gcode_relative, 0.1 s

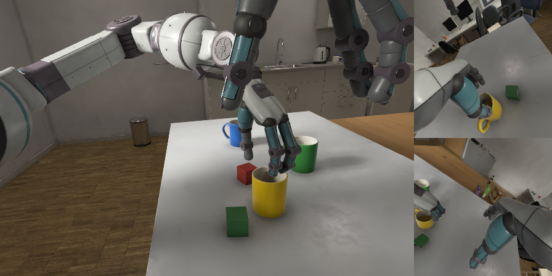R 709 -140 331, 0 0 -100, 100 0 0, 119, tips 21 -14 152, 30 130 154, 6 130 155. L 741 85 144, 0 -1 -100, -42 91 -1, 66, tips 21 -14 154, 30 -101 155, 5 -101 155. Camera 594 -373 373, 7 94 -35, 99 -9 -7

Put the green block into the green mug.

T2 G91 G1 X-8.7 Y-5.6 Z-4.0 A0.2 B0.1 C-3.7 S66.3
